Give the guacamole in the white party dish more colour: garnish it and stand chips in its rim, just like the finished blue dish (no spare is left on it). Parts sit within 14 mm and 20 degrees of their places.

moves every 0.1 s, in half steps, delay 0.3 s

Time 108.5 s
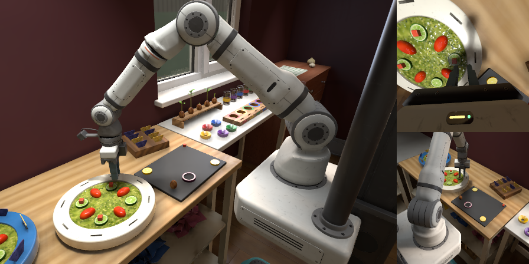C527 R437633430499600500492500600020e503510420

R559500588500510500500
R561502590500510500500
R559502588500510500500
R561502587501510499500
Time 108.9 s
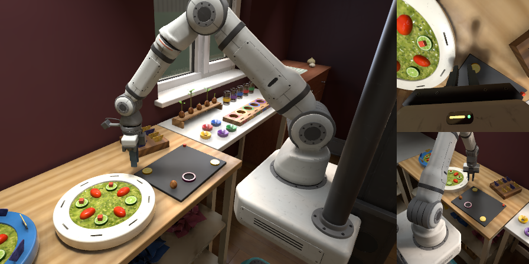C527 R449633448499600500499500600020e509506430

R561500587501510499500
R561502587500510500500
R559502588500512500500
R559504588501510499500
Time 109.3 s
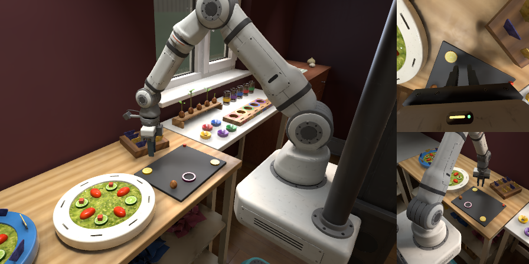C527 R460633464500600500505500600020e514504438

R559504588501510499500
R559508588500510500500
R559512588500510500500
R553518580500510500500
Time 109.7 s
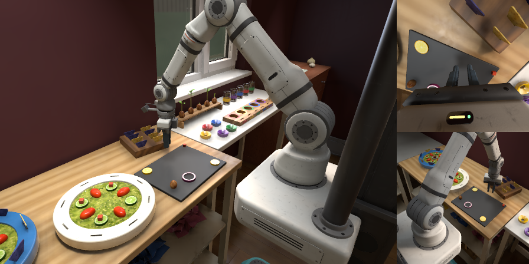C527 R474634485500600500514500599020e522503451

R545526563501508499500
R530528543501506499500
R516526524
R506518508500502500500
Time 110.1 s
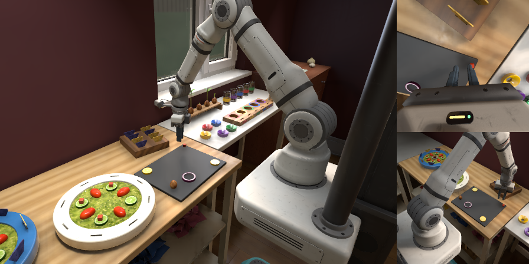C527 R484637500500600499520501598020e526505460

hold
R500502500
hold
hold
